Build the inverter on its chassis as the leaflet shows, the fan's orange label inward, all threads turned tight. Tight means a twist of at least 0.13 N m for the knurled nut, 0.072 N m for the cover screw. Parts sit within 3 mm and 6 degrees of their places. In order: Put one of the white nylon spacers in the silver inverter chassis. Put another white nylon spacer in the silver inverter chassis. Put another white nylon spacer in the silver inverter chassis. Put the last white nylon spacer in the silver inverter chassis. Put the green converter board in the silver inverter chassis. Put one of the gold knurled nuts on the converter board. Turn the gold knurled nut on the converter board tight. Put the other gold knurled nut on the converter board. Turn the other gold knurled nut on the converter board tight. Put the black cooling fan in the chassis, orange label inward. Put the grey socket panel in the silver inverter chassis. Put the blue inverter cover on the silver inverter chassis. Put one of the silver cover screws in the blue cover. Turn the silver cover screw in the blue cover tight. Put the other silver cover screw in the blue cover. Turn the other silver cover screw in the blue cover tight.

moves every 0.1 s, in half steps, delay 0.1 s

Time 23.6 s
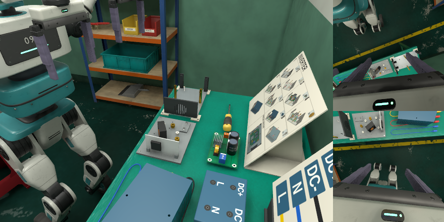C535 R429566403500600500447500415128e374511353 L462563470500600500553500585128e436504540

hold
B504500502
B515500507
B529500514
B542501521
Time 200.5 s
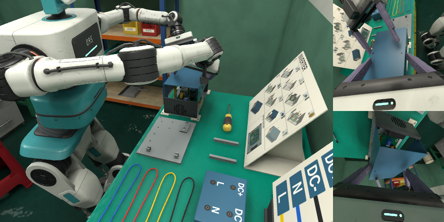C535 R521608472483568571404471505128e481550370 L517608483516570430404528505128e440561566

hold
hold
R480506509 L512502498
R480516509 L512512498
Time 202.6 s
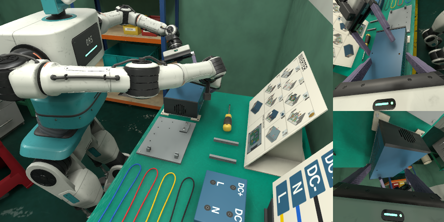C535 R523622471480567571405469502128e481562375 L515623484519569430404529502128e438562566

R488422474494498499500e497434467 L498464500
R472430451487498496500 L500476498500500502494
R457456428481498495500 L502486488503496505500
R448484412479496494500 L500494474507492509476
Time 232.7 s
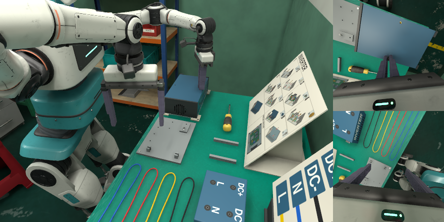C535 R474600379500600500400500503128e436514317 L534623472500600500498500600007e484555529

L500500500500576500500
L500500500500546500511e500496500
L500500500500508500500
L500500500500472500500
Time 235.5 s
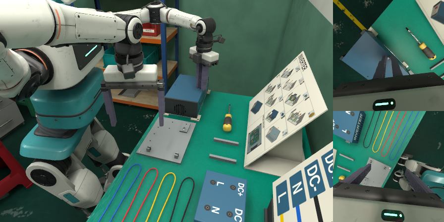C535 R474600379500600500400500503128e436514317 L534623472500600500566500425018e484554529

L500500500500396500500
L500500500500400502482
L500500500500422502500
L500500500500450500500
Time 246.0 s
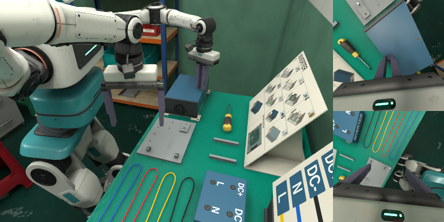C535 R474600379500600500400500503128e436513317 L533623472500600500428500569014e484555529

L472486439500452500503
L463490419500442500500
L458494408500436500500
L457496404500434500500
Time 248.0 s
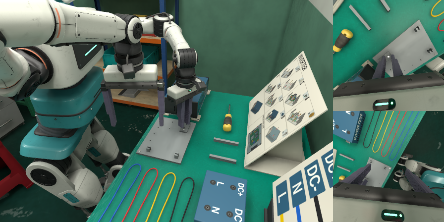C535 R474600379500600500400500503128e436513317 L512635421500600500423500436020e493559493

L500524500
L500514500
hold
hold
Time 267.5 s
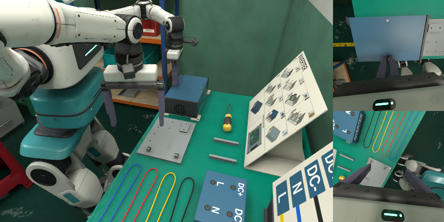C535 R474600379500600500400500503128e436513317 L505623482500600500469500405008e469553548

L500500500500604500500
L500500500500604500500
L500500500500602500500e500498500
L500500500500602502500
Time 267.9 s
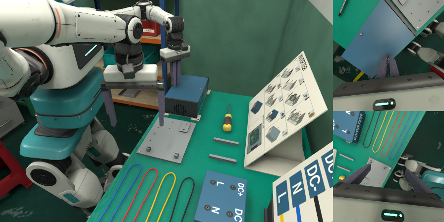C535 R474600379500600500400500503128e436513317 L505623482500600500411500454008e469554548

L500500500500604502500
L500500500500604500500
L500500500500604500500e497494504
L500498500500604500500
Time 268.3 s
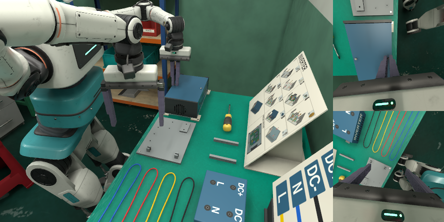C535 R474600379500600500400500503128e437513317 L505623482500600500405500530008e469554548

L500498500500604500500
L500498500500604500500
L500498500500604500500
L500498500500604502500
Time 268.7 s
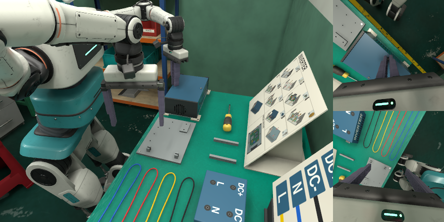C535 R474600379500600500400500503128e436513317 L505623482500600500455500589008e469554548

L500498500500604502500e500494500
L500498500500604500500
L500498500500602500500
L500498500500598500500
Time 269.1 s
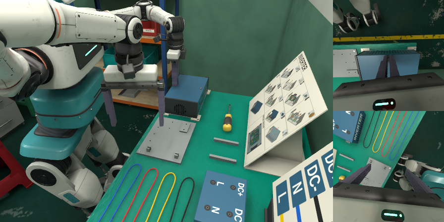C535 R474600379500600500400500503128e436513317 L505623482500600501531500595008e470554548

L500498500498576500500
L500498500498548500510
L500498500500508500500
L500498500500472500500
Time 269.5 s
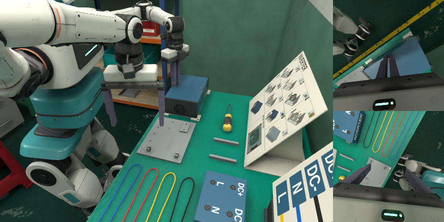C535 R474600379500600500400500503128e436513317 L505623482500600500571500570008e469555548

L500498500500434500500e500496500
L500500500502404500500
L500502500502394500500
L500502500500392500500e498496502
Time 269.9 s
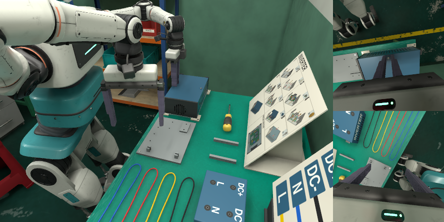C535 R474600379500600500400500503128e437513317 L505623482500600501524500597018e470554548

L500500502500390500500
L500498500500390500500
L500500500500392500500
L500502500500392500500
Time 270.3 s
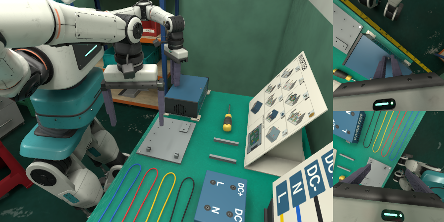C535 R474600379500600500400500503128e436514317 L505623482500600500445500583018e469554548

L500500500500392500500e500496500
L500500500500392500500
L500500500500390500500
L500500500500390500500
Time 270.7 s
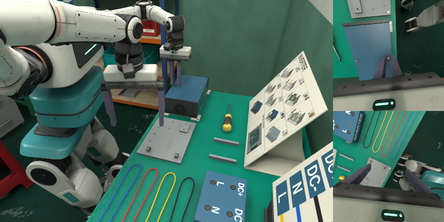C535 R474600379500600500400500503128e437513317 L505623482499600500401499516018e469554548

L500500500500392500500e498494502
L500500500502392500500
L500498500502392500500
L500500498500392498500
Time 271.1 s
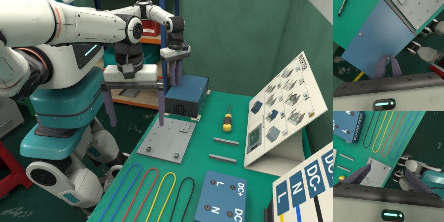C535 R474600379500600500400500503128e436513317 L505623482499600500421500439018e469553548

L500500500500390498500
L500500500500390500500e500496500
L500500500500392500500
L500500500500392500500
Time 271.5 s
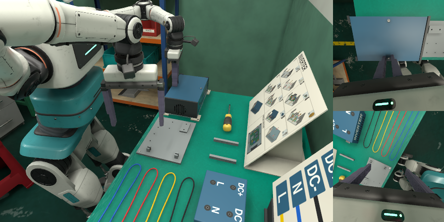C535 R474600379500600500400500503128e437513317 L505623482500600500492500400018e469554548

L498502500500392500500
L500500500502392500500e503494496
L500500500502392500500
L500498500500390500500
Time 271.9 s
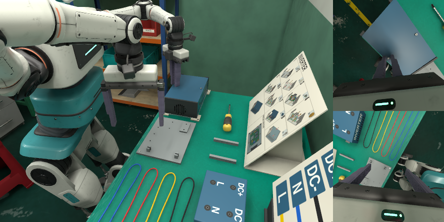C535 R474600379500600500400500503128e437513317 L505623482500600500567500426018e469553548

L500500502500390500500
L500500502500396500482
L500500500500420500500e500496500
L500500498500450500500
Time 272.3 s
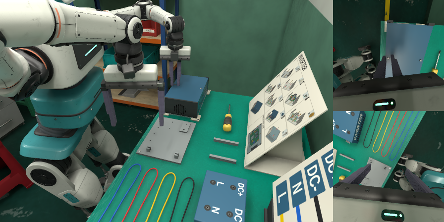C535 R474600379500600500400500503128e436513317 L505623482500600500600500495018e469553548

L500500498500476500500
hold
hold
hold
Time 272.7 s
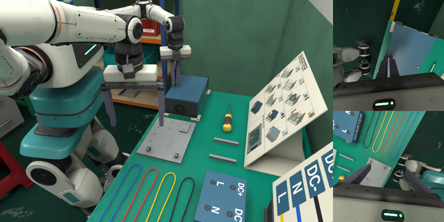C535 R474600379500600500400500503128e437513317 L505623482500600500599500512007e469553548

hold
L500500498500544500500
L500500498500588500500
L500500498500604500500e500498500
L500500498498604500500
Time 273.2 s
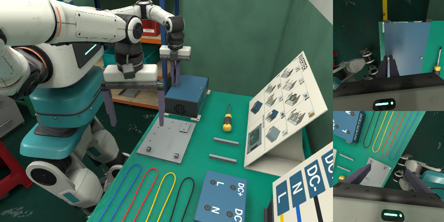C535 R474600379500600500400500503128e437513317 L505623482500600501596500470007e470553548

L500500500498604502500
L500500500500604502500
L500500500500604500500e500498500
L500500500498604500500
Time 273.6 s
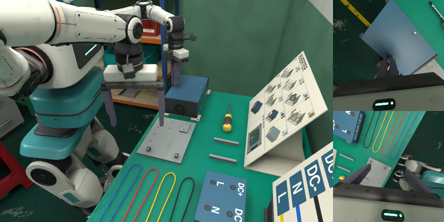C535 R474600379500600500400500503128e436513317 L505623482499600501546501411007e470553548

L498500500498604500500
L498500500500604500500
L498500500500604500500
L500500500500604500500e500498500
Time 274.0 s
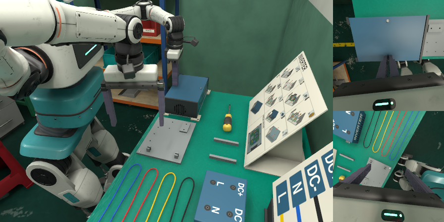C535 R474600379500600500400500503128e437513317 L505623482500600500470500405007e469554548

L500500500500604502500
L500500502500604502500
L500500502500602500500
L500500502500602500500e500496498
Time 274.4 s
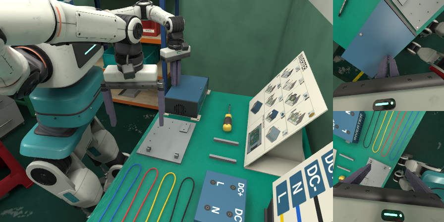C535 R474600379500600500400500503128e437512317 L505623482500600500411500454007e469554548

L500500502500604500500
L500500502500604500500
L500500502500604500500
L500500502500604500500
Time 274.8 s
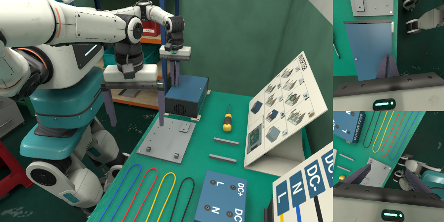C535 R474600379500600500400500503128e436513317 L505623482500600500405500531007e469554548

L502500502500604500500e500498500
L502500502500604500500
L502500502500604500500
L502500500500602500500
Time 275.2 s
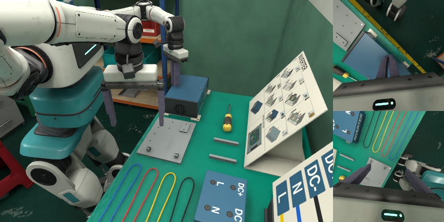C535 R474600379500600500400500503128e437513317 L505623482499600500455500589007e469554548

L502500500500602500500e500494500
L502500500500604498500
L502500500500604498500
L502500500500600500500
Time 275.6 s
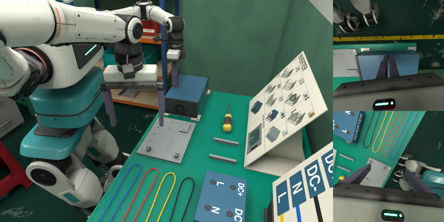C535 R474600379500600500400500503128e437513317 L505623482500600500531500595007e469554548

L502500500500576500500
L502500500500546500511
L502500500500508500500
L502500500500472500500
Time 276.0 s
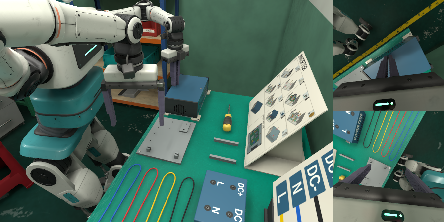C535 R474600379500600500400500503128e436513317 L505623482499600500571500570011e469555548

L498500500500434500500e500492498
L498500500500406498500
L500500498500396498500
L500502500500394500500
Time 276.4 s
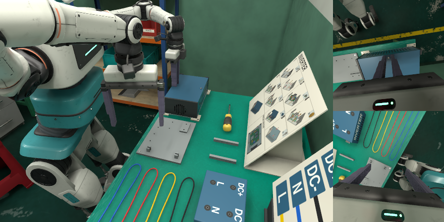C535 R474600379500600500400500503128e436513317 L505623482500600501524499597018e469554548

L500500500500392500500
L500500500500392500500
L500500500500392500500e500496500
L500500500500392500500
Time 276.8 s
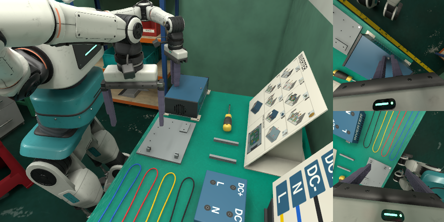C535 R474600379500600500400500503128e436513317 L505623482500600501446499584018e470555548

L500500500500394500500
L500500500500394500500
L500498500500392500500e498492502
L500500500500392500500
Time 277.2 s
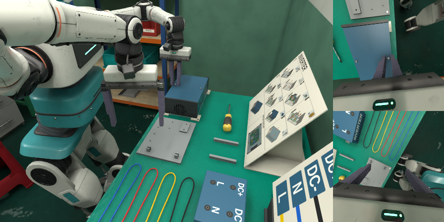C535 R474600379500600500400500503128e437513317 L505623482499600500402499519018e470554548

L500500500500392498500
L500500500500394498500
L500500500500394500500
L500500500500392500500
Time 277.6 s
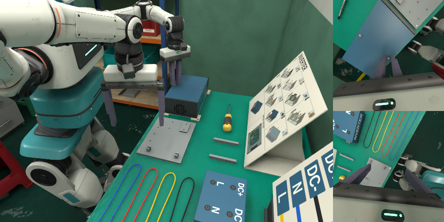C535 R474600379500600500400500503128e436513317 L505623482500600500419500442018e469554548

L500500500500392500500e500496500
L498500500500394500500
L500500500500394500500
L500502500500392500500e500494498
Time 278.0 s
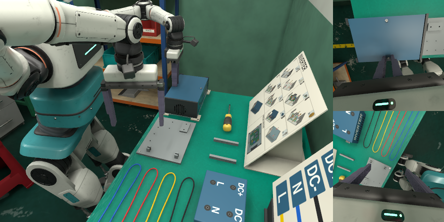C535 R474600379500600500400500503128e437513317 L505623482500600500486500401018e469554548

L500500500500392500500
L500498500500394500500
L500500500502392500500
L500502500502392500500
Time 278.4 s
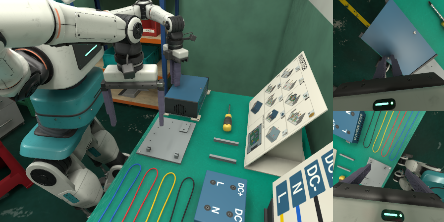C535 R474600379500600500400500503128e436513317 L505623482500600500563500422018e469553548

L500500500500394500500
L500498500500398500482e500496500
L500500500500420500500
L500500500500450500500
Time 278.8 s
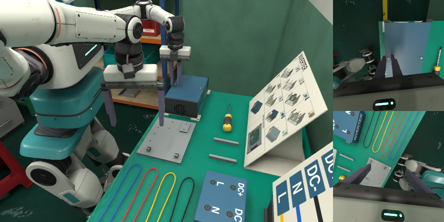C535 R474600379500600500400500503128e436513317 L505623482500600500599500488018e469553548

L500500500500476500500
L500500500
hold
hold
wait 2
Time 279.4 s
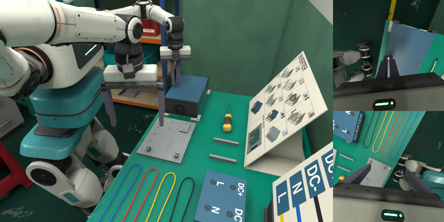C535 R474600379500600500400500503128e437513317 L505623482500600500600500504007e469553548

L500500500500544500500
L500500500500590500500
L500500500500606500500e500498500
L500500500500606500500
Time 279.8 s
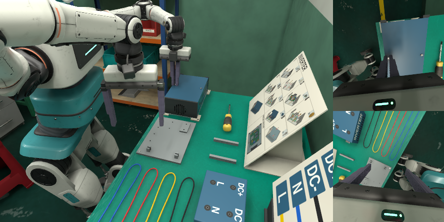C535 R474600379500600500400500503128e436513317 L505623482500600500592500462007e469553548

L500500500500608500500
L500500500500608500500
L500500500500608500500e500494498
L500500500500606500500
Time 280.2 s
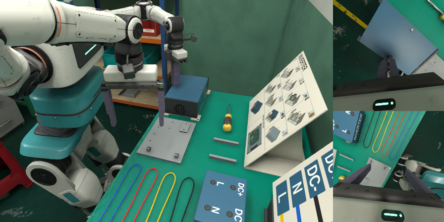C535 R474600379500600500400500503128e437513317 L505623482500600500536500407007e469554548

L500500500500606502500
L500500500500608502500
L500500500500608500500
L500500500498608500500
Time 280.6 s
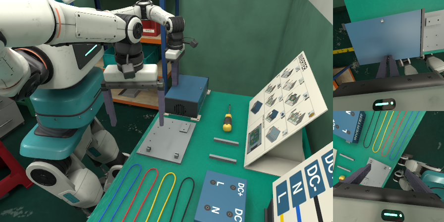C535 R474600379500600500400500503128e436513317 L505623482500600501457500410007e470553548

L500500500498606500500e498496502
L500500500500606500500
L500498500500608500500
L500498500500608500500
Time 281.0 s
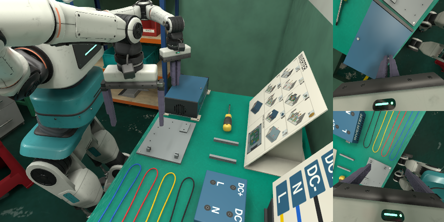C535 R474600379500600500400500503128e436513317 L505623482500600500405500469007e469553548

L500498500500608500500
L500498500500608500500
L500500500500608500500e500492498
L500500500500600500510
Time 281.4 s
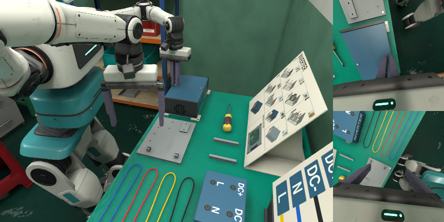C535 R474600379500600500400500503128e436513317 L505623482500600500412500548008e469555548

L500500500500562502500
L500500500500522502500
hold
hold
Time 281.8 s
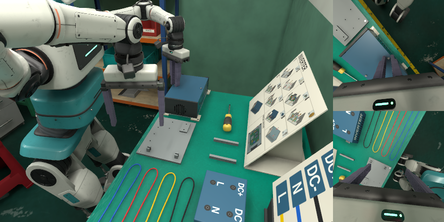C535 R474600379500600500400500503128e436514317 L505623482499600500437500577018e469554548

hold
L500500500500500500482
hold
hold
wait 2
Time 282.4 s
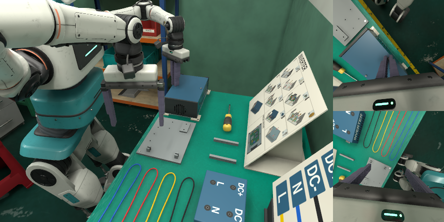C535 R474600379500600500400500503128e436514317 L505623482499600500437500577007e469554548

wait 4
L500500500500506498500
L500500500500518500500
L500500500500528500500
L500500500500496500500
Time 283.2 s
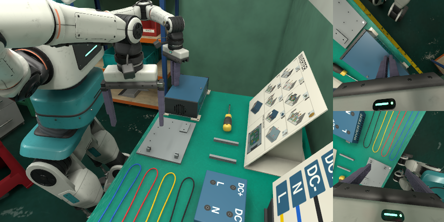C535 R474600379500600500400500503128e436514317 L505623482499600500444500583007e469554548

hold
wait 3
L500500500500500500510
L500500500500500500507
hold
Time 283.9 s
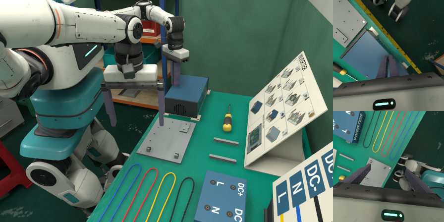C535 R474600379500600500400500503128e436514317 L505623482500600500440500580007e469554548

hold
hold
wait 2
L500500500500498500500
L500500500500496500500
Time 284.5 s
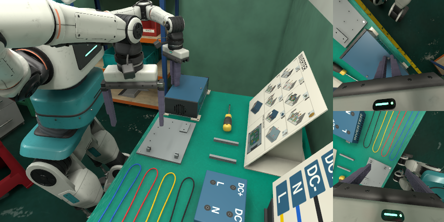C535 R474600379500600500400500503128e436514317 L505623482500600500440500580014e469554548

hold
hold
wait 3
L500500500500500500486
hold
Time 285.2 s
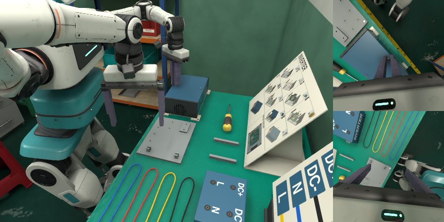C535 R474600379500600500400500503128e436514317 L505623482500600500439500579014e469554548

hold
hold
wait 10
L500500500500504500500
L500500500500512500500
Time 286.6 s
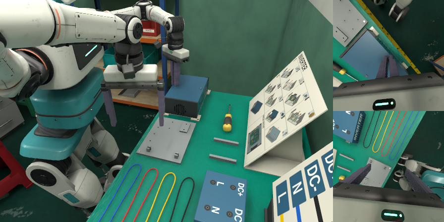C535 R474600379500600500400500503128e436514317 L505623482500600500439500579007e469554548

L500500500500518500500
L500500500500498500500
hold
hold
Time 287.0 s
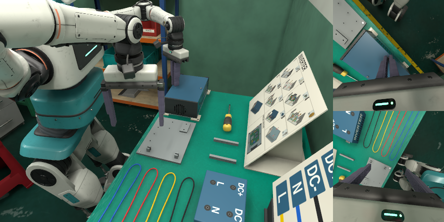C535 R474600379500600500400500503128e436514317 L505623482500600500441500581007e469554548

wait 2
L500500500500498500510
L500500500500500500507
L500500500500500500500
hold
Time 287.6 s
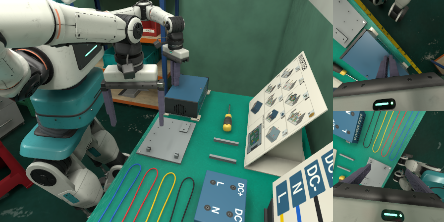C535 R474600379500600500400500503128e436514317 L505623482500600500441500581007e469554548

hold
hold
L500488500
L500472500500500500504
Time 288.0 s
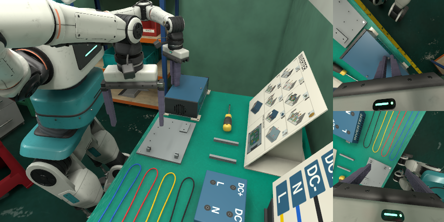C535 R474600379500600500400500503128e436514317 L505623482500600500441500580014e469554548

L498448498500494500500
L497430493500488500517
L494428489500478500500
L490438484500468500521
